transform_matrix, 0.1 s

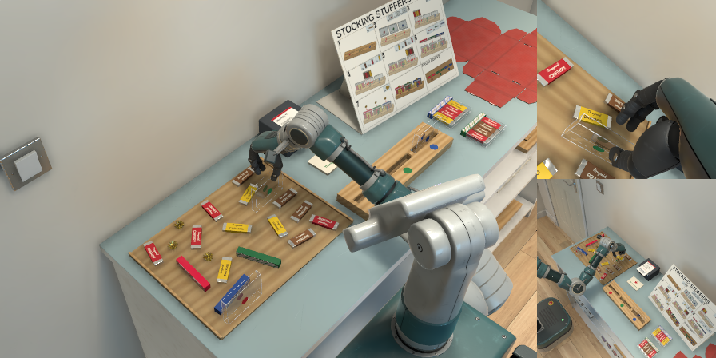R 627 -296 104, 0 0 -100, 100 7 0, 26, tips 15 26 125, 23 68 126, 6 67 126, -10 40 66, -21 39 59. Base. Camera -89 419 1149, 48 -49 -73, -72 -69 -2
matrix: -0.070 0.998 0.000 0.627 0.998 0.070 -0.002 -0.296 -0.002 0.000 -1.000 0.104; gripper: 0.026; thumb: 0.015 0.026 0.125; index: 0.023 0.068 0.126; middle: 0.006 0.067 0.126; ring: -0.010 0.040 0.066; little: -0.021 0.039 0.059
base: 0.000 0.000 0.000

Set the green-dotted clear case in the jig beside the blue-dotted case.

matrix: -0.075 0.997 -0.007 0.627 0.997 0.075 0.002 -0.296 0.003 -0.007 -1.000 0.088; gripper: 0.027
